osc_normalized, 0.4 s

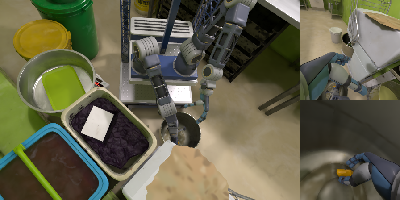R 603 170 27, 3 32 -95, 99 -13 -2, 38, tips 13 14 105, 20 64 106, 5 65 106, -8 34 55. L 590 83 692, 38 -71 -58, -70 -64 32, 81, tips 13 10 103, 18 -89 104, 3 -89 105, -11 -90 102. Camera 898 -234 1520, -41 12 -90, 3 99 12

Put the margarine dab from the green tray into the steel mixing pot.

[-0.014, -0.001, 0.333, 0.013, 0.014, 0.000, -0.30, -0.001, -0.037, 0.000, 0.000, 0.039, 0.000, 0.000, 0.033, 0.000, 0.000, 0.000, 0.000, 0.000, 0.000, 0.000, 0.000, 0.000, 0.000, -1.00, 0.000, 0.000, 0.000, 0.000, 0.000, 0.000, 0.000, 0.000, 0.000, 0.000, 0.000, 0.000]
